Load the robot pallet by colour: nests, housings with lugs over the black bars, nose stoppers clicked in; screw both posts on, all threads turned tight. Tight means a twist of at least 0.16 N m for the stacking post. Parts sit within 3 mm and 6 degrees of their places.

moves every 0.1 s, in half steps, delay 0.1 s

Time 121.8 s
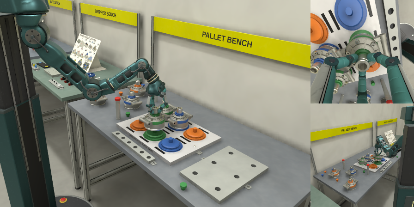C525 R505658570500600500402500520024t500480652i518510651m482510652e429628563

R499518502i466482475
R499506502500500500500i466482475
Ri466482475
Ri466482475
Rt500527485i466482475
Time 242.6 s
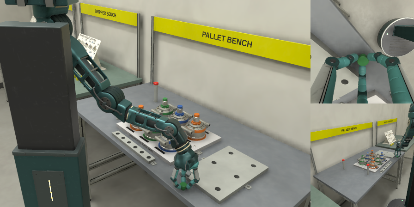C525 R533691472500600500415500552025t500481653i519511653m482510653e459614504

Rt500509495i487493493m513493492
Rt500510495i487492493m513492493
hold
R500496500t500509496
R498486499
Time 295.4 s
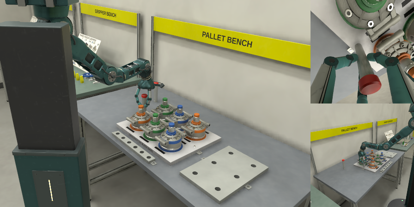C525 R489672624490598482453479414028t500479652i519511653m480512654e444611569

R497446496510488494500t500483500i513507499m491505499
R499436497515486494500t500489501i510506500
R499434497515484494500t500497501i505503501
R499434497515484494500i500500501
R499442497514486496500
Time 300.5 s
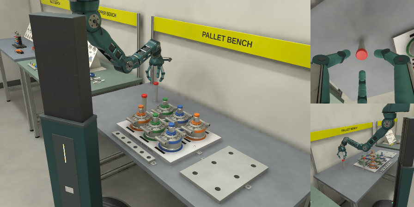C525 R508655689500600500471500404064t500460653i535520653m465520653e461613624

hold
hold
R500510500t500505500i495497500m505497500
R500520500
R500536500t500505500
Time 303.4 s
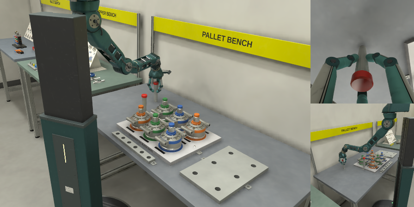C525 R508677690500600500471500404019t500482652i516509652m485509652e460615622

R500476500
R500458500
R499440497
R495432484500498500500
R492436466500496500500
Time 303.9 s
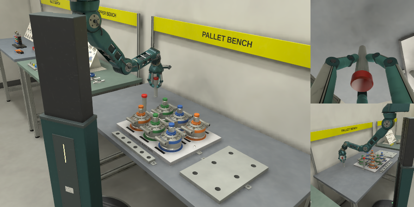C525 R507664689500600501471501404019t500482652i516509652m485509652e460615621

R486444439500494500500
R483450415497492501500
R482464398497490501500
R483474392499492502500
R487484387499494502500
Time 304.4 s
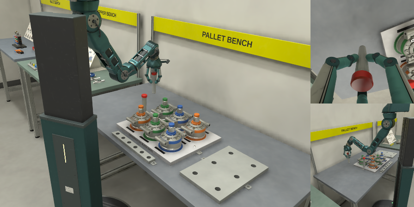C525 R504653669501600501478501403019t500482652i516509652m485509652e456622612

R492488388499494502500
R496494388
R501498388
R506500387497502501500
R513498388497504501500
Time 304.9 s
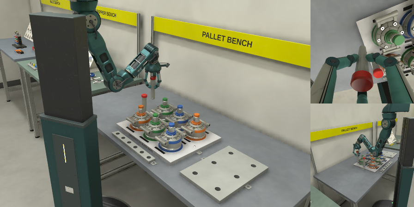C525 R502651639501600501480501402019t500482652i516509652m485509652e451629596

R517498388499508502500
R521500388499510502500
R527500391497510501500
R533498392497510501500
R538498395500510500500
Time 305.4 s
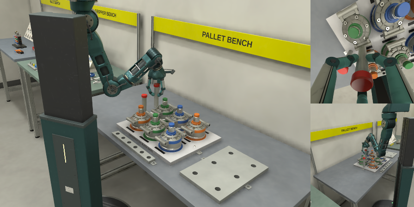C525 R508651609500600500473500404019t500482652i516509652m485509652e449631585

R543498398500510500500
R548498398498510499500
R551498400497508501500
R557498403
R561496408498502499500
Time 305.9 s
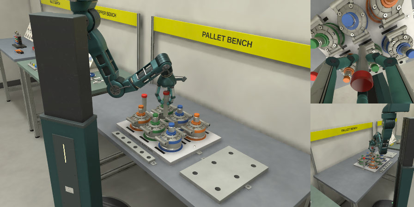C525 R522651579500600500465500406019t500482652i516509652m485509652e461627573

R564496410
R568496412
R573496415498496499500
R576498419498494499500
R573506426498494499500
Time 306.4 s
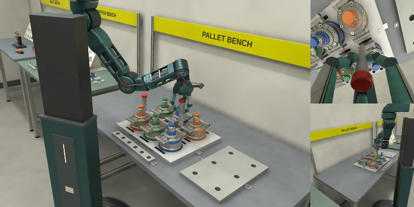C525 R541650555500600500467500406019t500482652i516509652m485509652e477614560

R566518436501492498500
R552536451499494497500
R539550467498496499500t500522487i473484481m528484481
R523556483498496499500
R510550494
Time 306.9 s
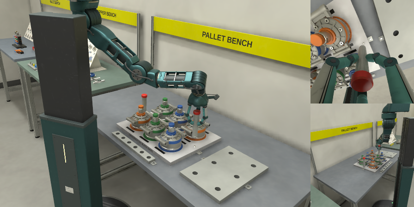C525 R554661543499600500471500404019t500482652i516509652m485509652e489599552

R503538499
R502522501
R499510502
hold
hold
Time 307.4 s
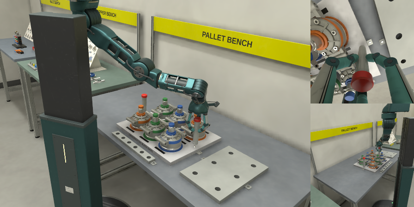C525 R554667543500600500472500404019t500482652i516509652m485509652e490597552

hold
R500500500
R498502499
R498504499
R497506501
R500508500
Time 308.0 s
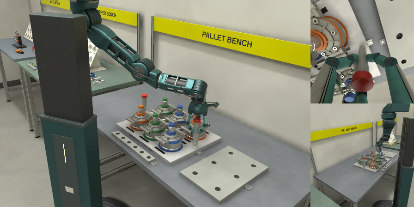C525 R554668543500600500472500404019t500482652i516509652m485509652e490598552

R500510500
R500508500
R499510502
R500508500
hold
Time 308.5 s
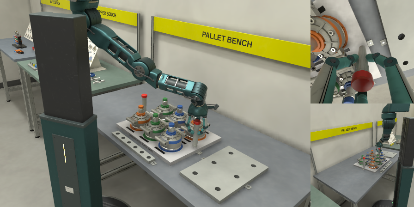C525 R554671543500600500472500404019t500482652i516509652m485509652e490596551

R499504502
hold
hold
R499504502500524500500t500521489i474485483m527485482
R499504502500550500500t500519489i475486484m525486483
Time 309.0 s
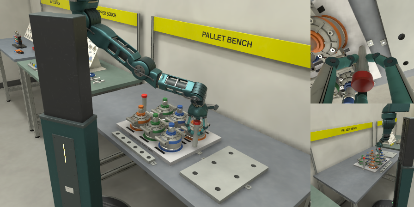C525 R554671543500600500470500405019t500482651i516509652m485509652e489599552

R499504502500570500500t500518490i476487485m524486484
R499504502500582500500i477488486m523487485
R499504502500588500500t500518491i478488487m522487486
R499504502501590498500t500517491i478488487
R499504502501592498500m522488487
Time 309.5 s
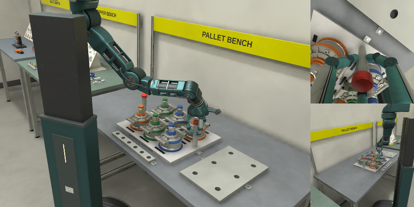C525 R554671543500600500415500447020t500482651i516509652m485509652e477614559

R498504503500588500500i479488488
R499504502500578500500
R499504502500562500500
R499504502498534499500
R499504502498512499500
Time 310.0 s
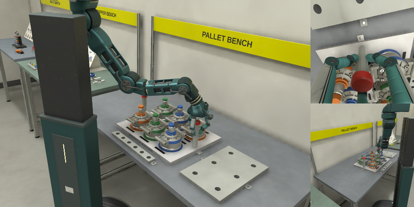C525 R554671543501600500401500512020t500482651i516509652m485509652e473618565

Rt500516492i479489488m521488488
hold
R500500500 B500500500
hold
hold
hold
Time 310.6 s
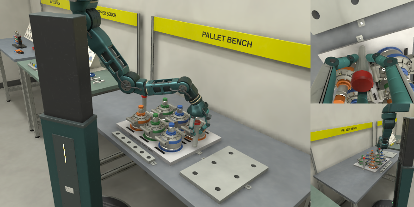C525 R554671543501600500401501514020t500482652i516509652m485509652e473618565

R500498500
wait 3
Ri480489489m520489488
R499502502499496502500t500508497i490495495m510494495
R498506503501490503500t500499500i499500500m500500501
R498506503502470505500i501500500m499500500
R499504502501444510500t500498500i501501500m498501500
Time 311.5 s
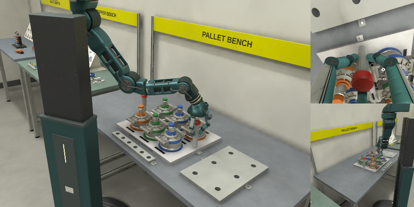C525 R554671543499600500400499504023t500479652i517510653m484509653e474617564

R499504502499420511500t500499499i502501499m498501499
R501502503498404508500t500498500i502501500m497502500
R502498501498398508500t500498499i502501499
R500496500496396507500i502501500
R500496500494396506500t500501500
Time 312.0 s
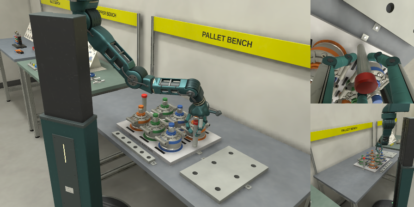C525 R554671543492600494426490433029t500477652i520511652m481511652e482609559

R499498502493398505500t500501500m498501500
R501498503494398503500t500500501
R499498502493396501500t500499501
R497496501492396498500t500498501
R495498502492398498500
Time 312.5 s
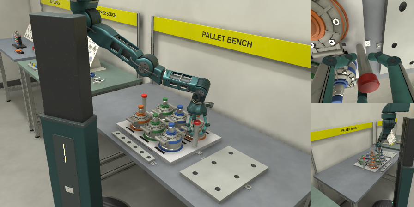C525 R554671543504598482523482404031t500476652i521512652m479512652e495592557

R497498501493396496500
R497498501493396496500
R496498500494398494500
R497500498495398493500
R498500499498398495500
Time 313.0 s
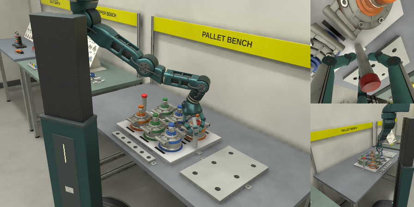C525 R553671543525596491590474466032t500475653i521512652m479512652e493597560

R498498499501396498500
R502498497500396500500
R502500497500396500500
R503500499500398500500
R501500498500398500500
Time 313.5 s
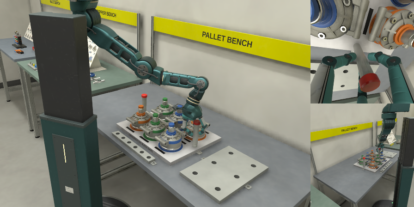C525 R554671543522596516579473555032t500475653i521512652m479512652e492598561

R501500498500396500500
R503500499500396500500
R503500499500396500500
R504500500501398498500
R503500502501398498500
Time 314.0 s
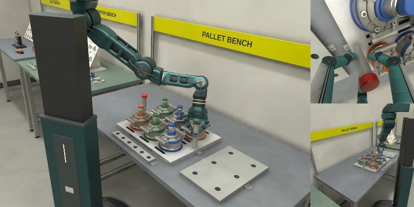C525 R554670543501596528508472596032t500475653i521512652m479512652e492599561

R502500501501398498500
R502500501501398498500
R502500501501400498500
R503500502499412497500
R502500501498432499500
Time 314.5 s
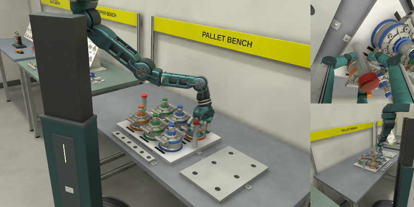C525 R554670543477596517423472557032t500475653i521512652m479512652e491601561

R500500500500462500500
R500500500
R500500500500498500500
hold
hold
hold
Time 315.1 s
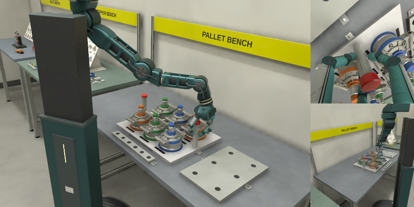C525 R554671543475596512414472543032t500475653i521512652m479512652e491600561

hold
R497500501
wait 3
R500500500501504498500t500505500i496498500m504498500
R501496498501506498500
Rt500506500m504498500
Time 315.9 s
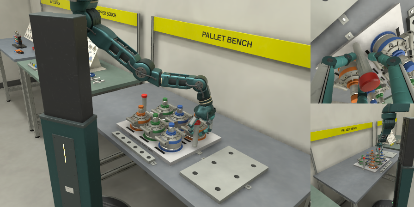C525 R554670543475596513415472544031t500476653i520512652m479512652e490601561

R500498500500508500500t500500499i496498500m504497500
R498500499500530500500i496498500m504498500
R497500498500554500500t500503499i499500500m501500500
R497500498500578500500t500510497i492495496m508495496
R497500498500594500500t500516494i486492491m515491491
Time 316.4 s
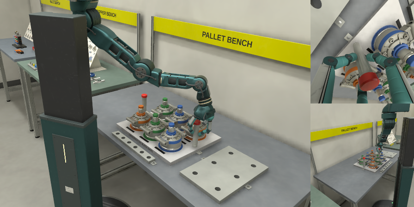C525 R554670543479596518427472562024t500477653i517510653m483510653e490601561

R496500500501600503500i485492492m516491491
R496500500501602503500i486492492
R495498502499602502500
R495498502500602500500
R495500502500602500500t500515494i485492492m516491491
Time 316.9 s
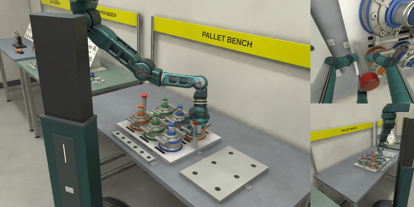C525 R554670542505596527515472595021t500480652i516509652m484509652e491601561

R494498503502602501500t500514494i486492492m515492491
R494498503501602503500
R495500504501602503500t500515494i485492492m516491491
R495498504502602501500t500516492i483491490m518490489
R495498504503602499500t500518492i481490489m520489488
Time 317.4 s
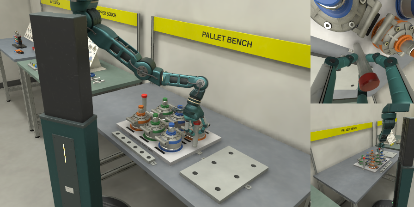C525 R554670543525596511587473542021t500480653i516509652m484509652e492599561

R497498505502602501500t500519491i480489488m521489487
R497498505502602501500i480489488m521489487
R499498506503604499500i480489488m521489487
R499498506503602499500
R500498504501602498500
